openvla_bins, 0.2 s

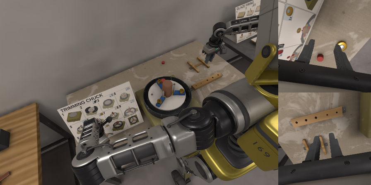R 442 -203 921, 12 58 80, -90 41 -16, 22. L -192 274 831, 12 58 81, 61 60 -52, 47. Base. Camera 895, -12 -58 -80

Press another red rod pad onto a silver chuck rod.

128 128 128 128 128 128 50 104 158 131 131 143 147 108 128 128 128
